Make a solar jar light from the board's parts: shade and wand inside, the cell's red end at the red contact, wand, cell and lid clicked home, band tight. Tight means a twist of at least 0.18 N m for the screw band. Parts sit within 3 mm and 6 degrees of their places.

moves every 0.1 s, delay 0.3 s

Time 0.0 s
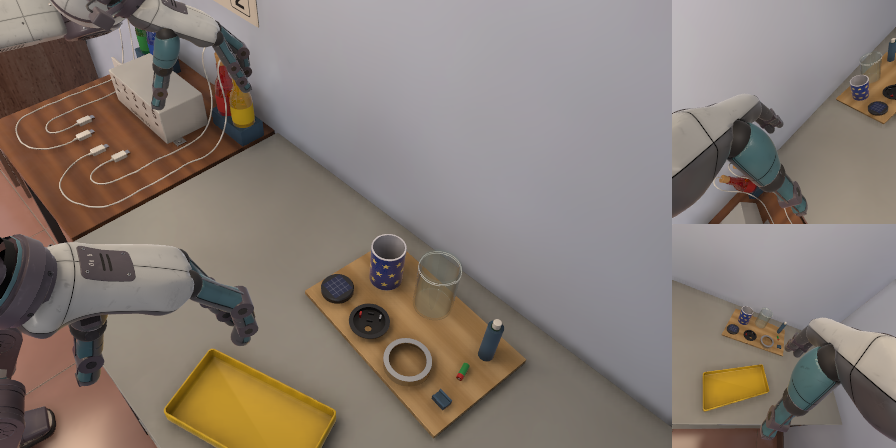C547 R458620318500600500592500540119t521487652i530630654m506630655e377632235 L443633446500600501409501459119t521514652i530370654m506370654e369636521

hold
R504503505t500502500i500499500m500499500
R510508512t500506501i500496501m500498500
R517514522t500503501i500497501m500497500
R523518530t500502501i500498501m500499500
R528521536t500502500i500497500m500497500
R529523539t500502500i500499500m500499500
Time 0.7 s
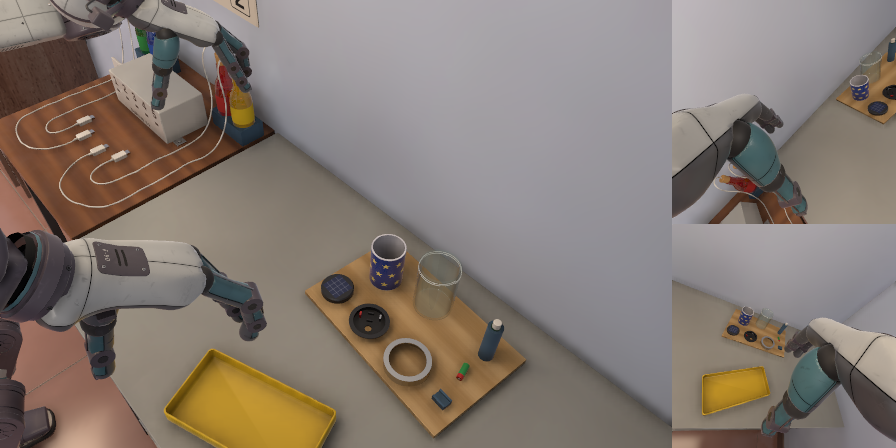C547 R461622322500600500592500540117t521490653i530627654m506629654e378629235 L443633446501600501409501459119t521514652i530370654m506370654e369636521

R530524539t500509502i500496501m500497500
R530524539t500501500i500499500
R530524539t500504500i500496500m500495500
R530524539502501499500m500495500e527462527
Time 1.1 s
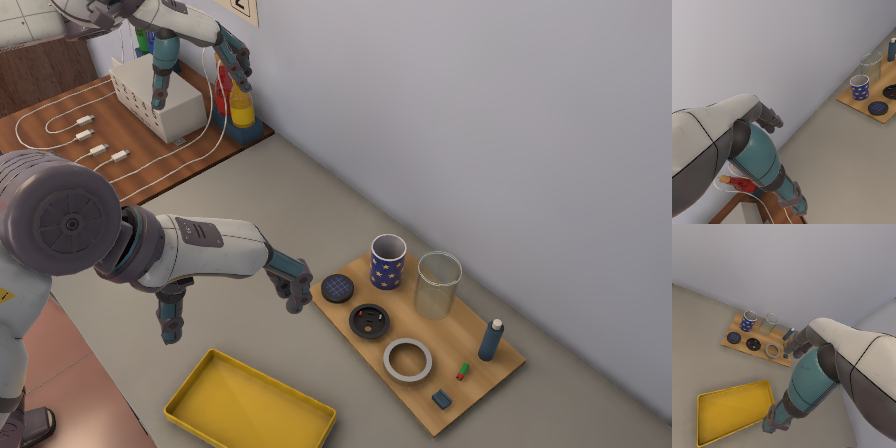C547 R473631337499600499592501540113t521493653i530625655m506627654e383612237 L443633446500600501409501459119t521514652i530370654m506370654e369636521

R530524539t500502499i500497499m500495500
R530524539t500503500i500497500m500495500
R530523539501500499500t500504500i500496500m500495500
R530524539t500505500i500495500m500495500
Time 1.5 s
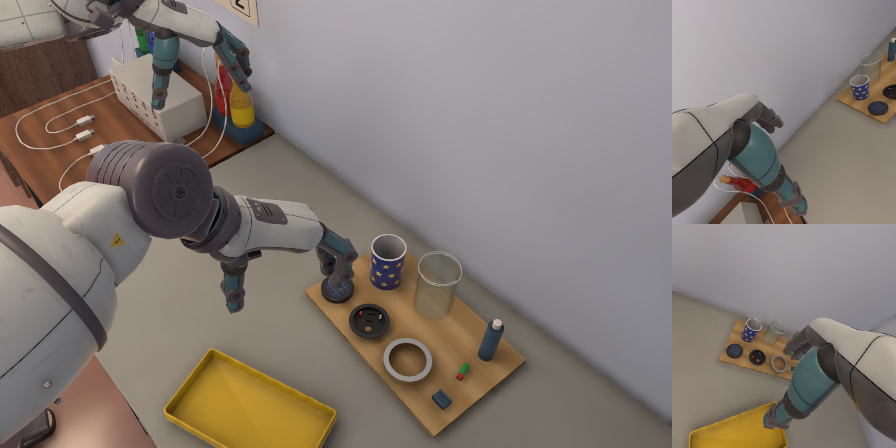C547 R485641354499600499592501539103t522497654i530620655m506621654e393591248 L443633446500600501409501459119t521514652i530370654m506370654e369636521

R530524539m500495500
R530524539t500504500i500496500m500495500
R530523539t500504500i500495500m500495500
R530523539t500504500m500495500
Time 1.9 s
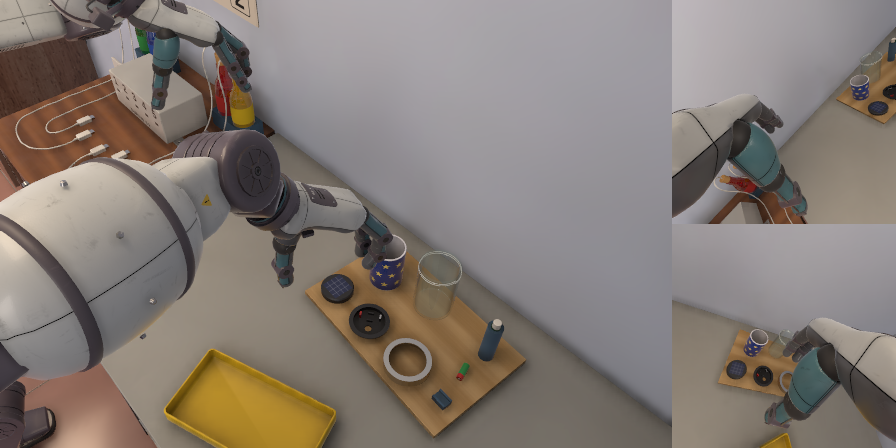C547 R498651370499600499592501540093t522502653i530615655m506615654e407578265 L443633446500600501409501459119t521514652i530370654m506370654e369636521

R530523538501501499500t500504500i500496500m500495500
R529523538t500504500i500495500m500495500e527507543
R525519533t500504500m500495500
R519515525t500504500i500495500
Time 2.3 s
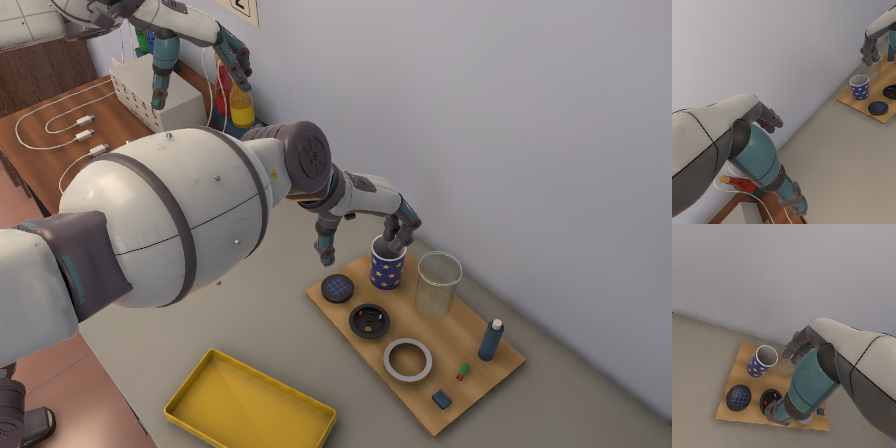C547 R511661387499600499592501540083t522507653i530609655m506609654e420574285 L443633446500600501409501459119t521514652i530370654m506370654e369636521

R512508515t500502500i500499500m500499500
R505503506t500509500i500494500m500497500
Rt500501500i500499500m500499500
Rt500505500i500496500m500497500
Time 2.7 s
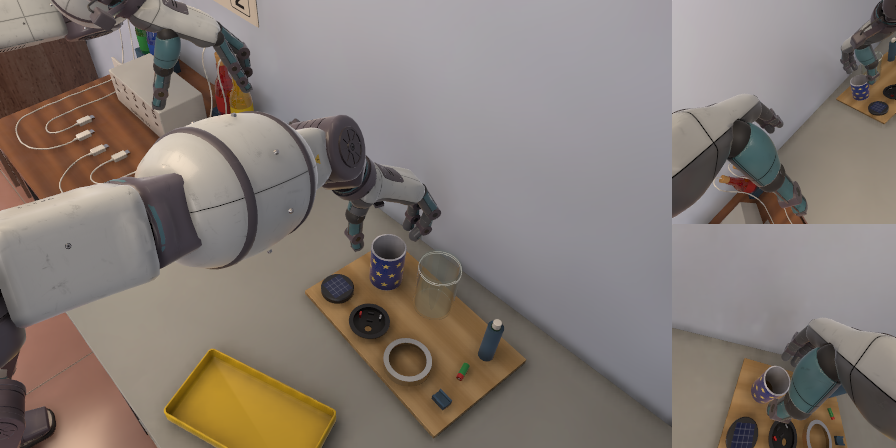C547 R520669399499600499592501539073t522511653i530604655m506604654e429577301 L443633446500600501409501459119t521514652i530370654m506370654e369636521

Rt500497500i500502500m500501500
R501503500
R501508500
R501513499
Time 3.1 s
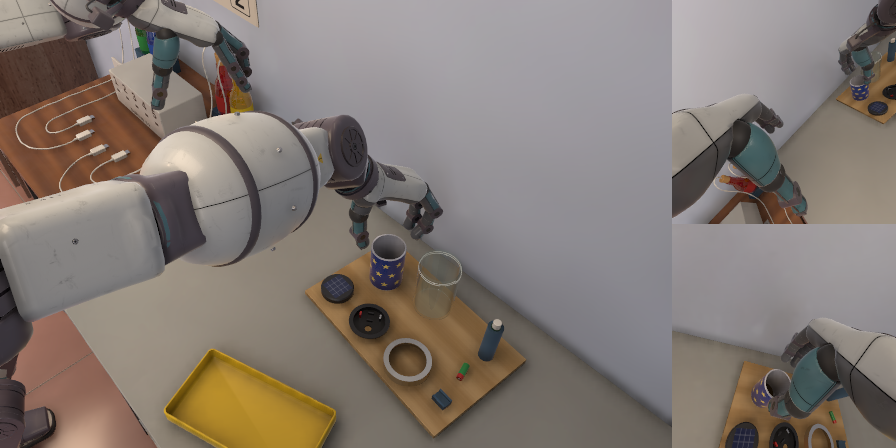C547 R521669400500600500592500539066t522515653i530601655m506602655e430577303 L443633446501600501409501459119t521514652i530370654m506370654e369636521

R501516499
R501514500
R501510500500499500500
R500506500
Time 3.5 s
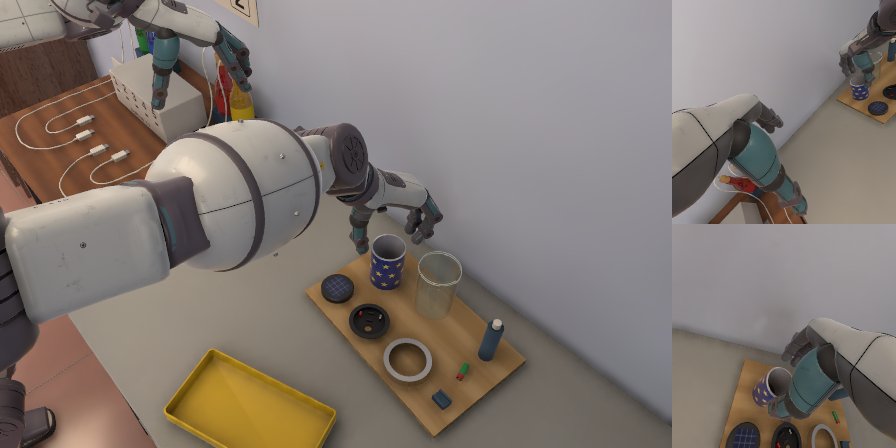C547 R521673400500600500592500539070t522513653i530603655m506603654e431579303 L443633446500600501409501459119t521514652i530370654m506370654e369636521

hold
hold
Rt500501500
Rt500504500i500496500m500496500
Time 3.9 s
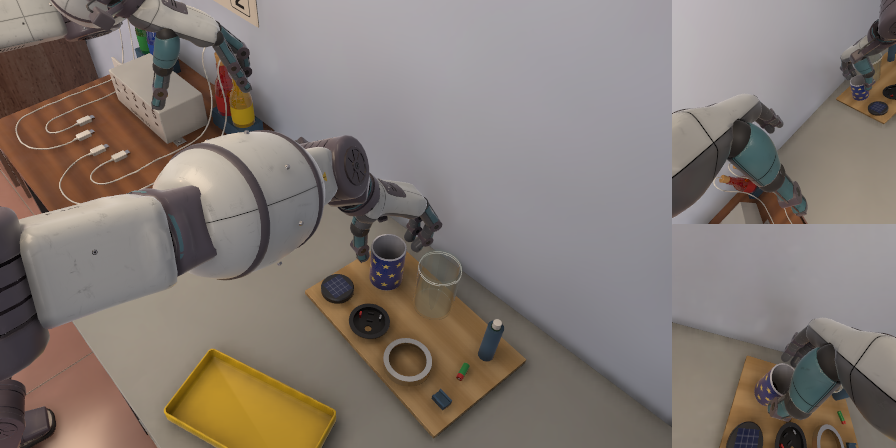C547 R521677400500600500592500540070t522513653i530603655m506603654e432581304 L443633446500600501409501459119t521514652i530370654m506370654e369636521

Rt500505500i500495500m500495500
Rm500495500
Rt500504500i500495500m500495500
Rt500504500i500495500m500495500
Ri500495500m500495500
Rt499504500i500495500m500495500
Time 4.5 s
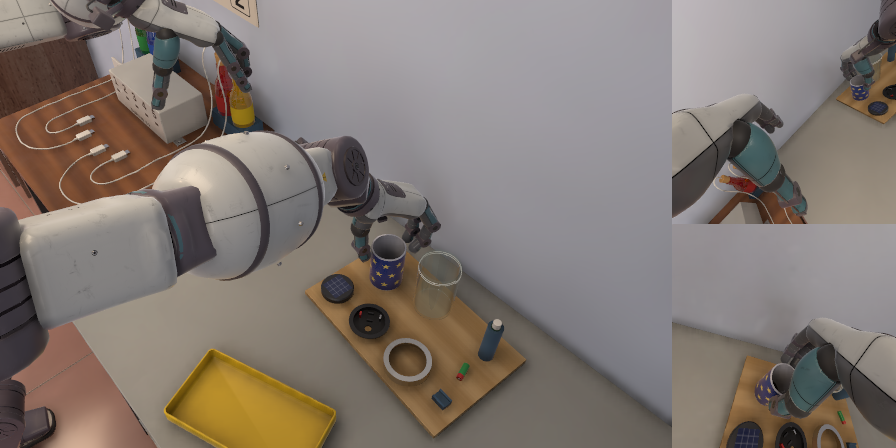C547 R521677400500600500592500540062t522517653i530599655m506599655e432581304 L443633446500600501409501459119t521514652i530370654m506370654e369636521

Rt499504500i500495500m500495500
Rt500500499i500499500m499500500
Rt501504499i500498499m500500499
Rt501508499i500496499m500499499
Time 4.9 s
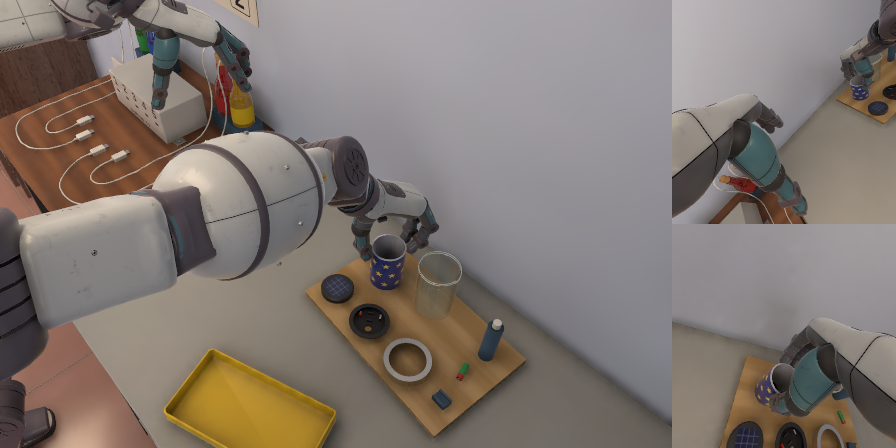C547 R521677400500600500592500540053t522520654i529593655m506593655e432581304 L443633446500600501409501459119t521514652i530370654m506370654e369636521

Rt501510499i500494499m500497499
hold
Rt500509499i500493499m500496499
hold
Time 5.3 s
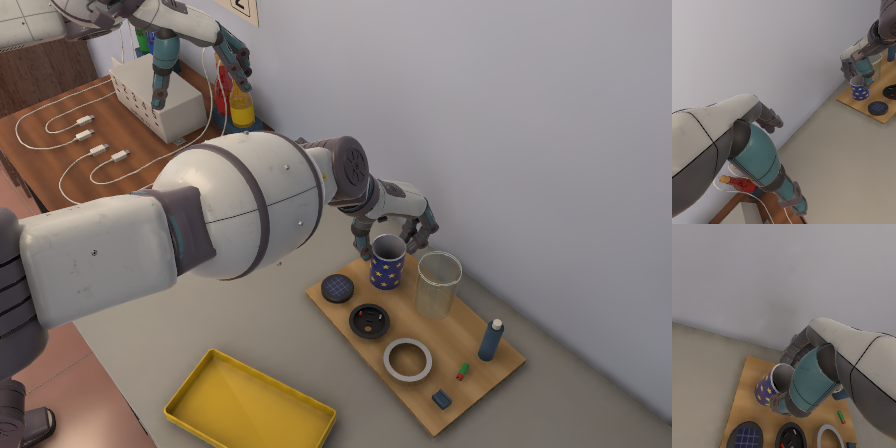C547 R521677400500600500592500540051t522521653i530592654m506593654e432581304 L443633446500600501409501459119t521514652i530370654m506370654e369636521

hold
R500492500500505500500
R500482500500511500500
R500469501500519500500e497487505
R501460500500525500500e497488505
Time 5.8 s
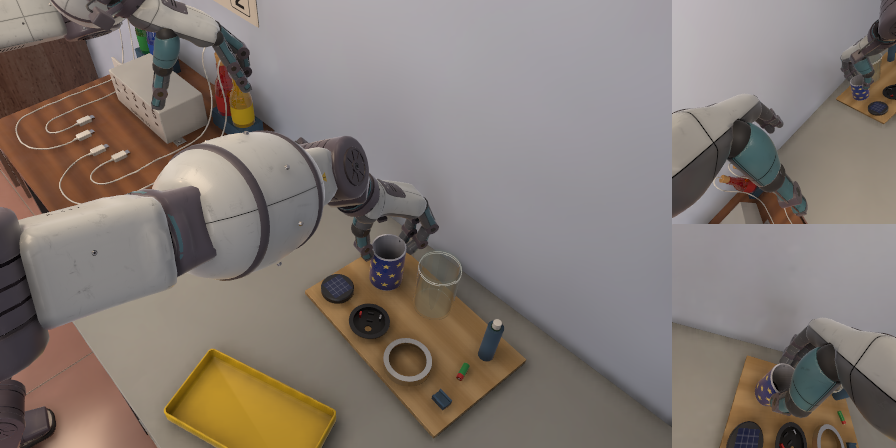C547 R521677400500600500592500539050t521521653i530592654m506592654e432581304 L443633446500600501409501459119t521514652i530370654m506370654e369636521

R504455498499528500500e499490509
R509454494499530500500e501491514
R519460487499531500500e505498517
R528470479499531500500e509504521
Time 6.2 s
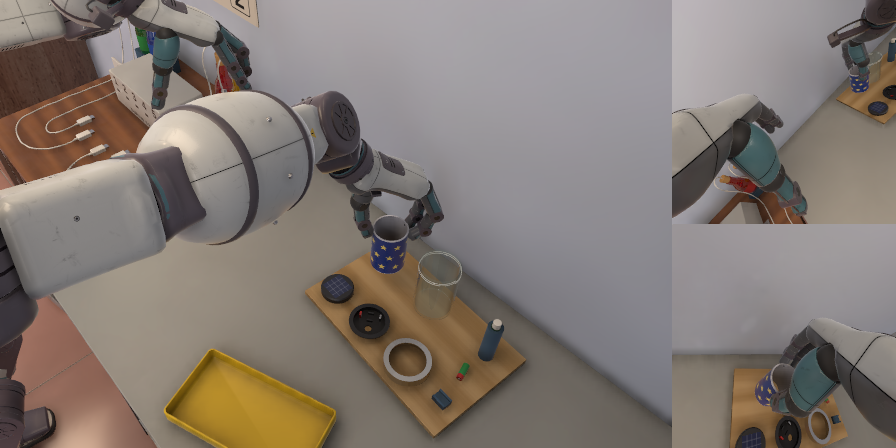C547 R522663399500600501600500510050t521521653i530592654m506592654e431576306 L443633446500600501409501459119t521514652i530370654m506370654e369636521

R533485474499530501500e511508524
R534495475499528501500e513516524
R528501480498522500500e510514521
R519503486498515500500e507509517
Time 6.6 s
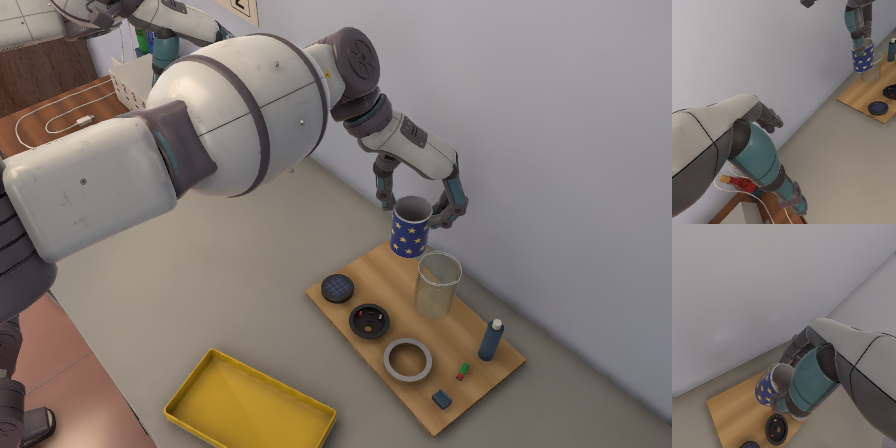C547 R530647393500600502594500466050t521521653i530592654m506592654e432575311 L443633446501600501409501459119t521514652i530370654m506370654e369636521

R509501492
R503500497499502499500t502510499m500497500
R500500499
hold
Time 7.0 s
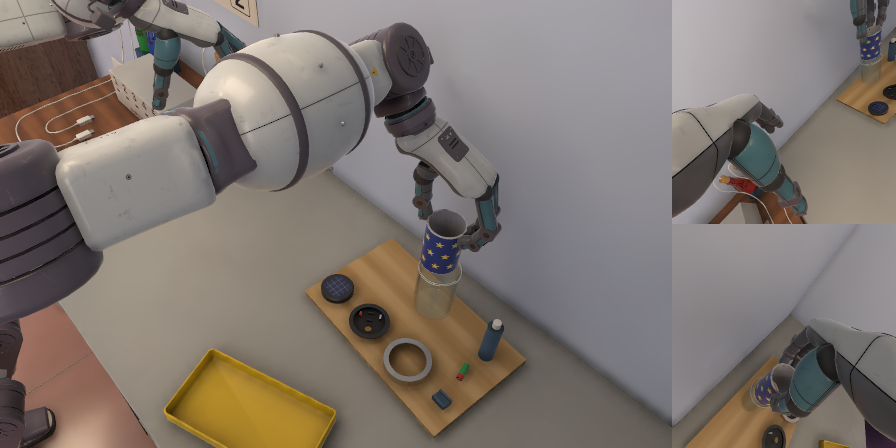C547 R540647385499600501580501441050t521521653i530592654m506592654e436580320 L443633446500600501409501459119t521514652i530370654m506370654e369636521

hold
hold
R500501500
R500503500
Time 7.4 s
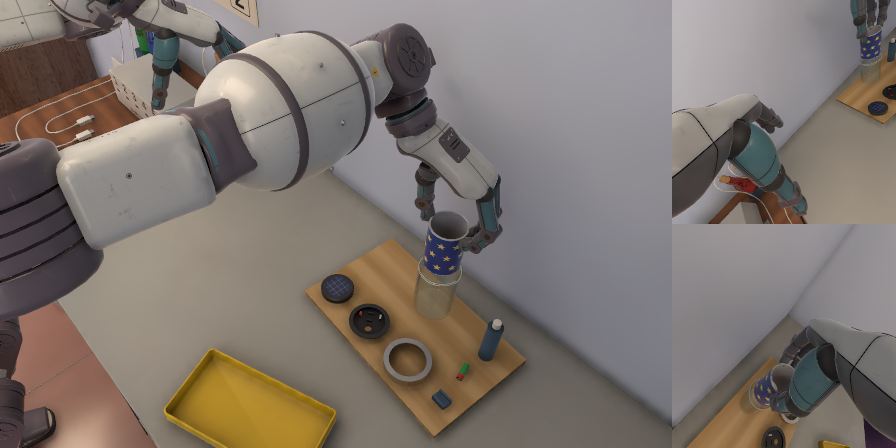C547 R541647385500600500580500440050t522521653i530592654m506592654e436580320 L443633446500600501409501459119t521514652i530370654m506370654e369636521

R500504500499500500500
R501505500
R501505501
R500505500
R499504500
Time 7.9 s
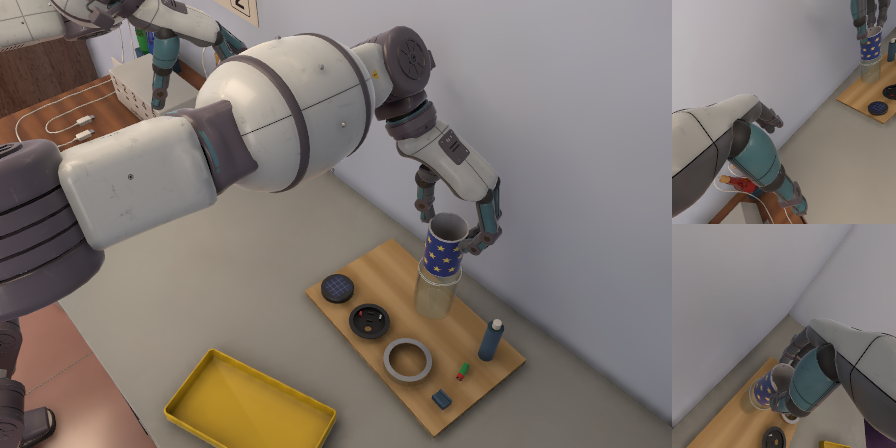C547 R541649385500600500580500440050t522521653i530592654m506592654e437580321 L443633446500600501409501459119t521514652i530370654m506370654e369636521

R500504500
R500505500
R500505500
R500504500
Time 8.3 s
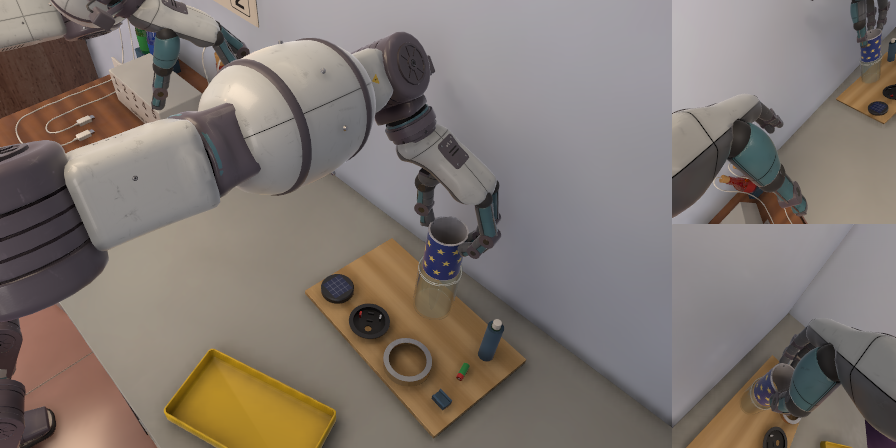C547 R541651385500600499580499440050t522521653i530592654m506592654e437581321 L443633446500600501409501459119t521514652i530370654m506370654e369636521

Rt500509499
hold
hold
R500507500e503509498
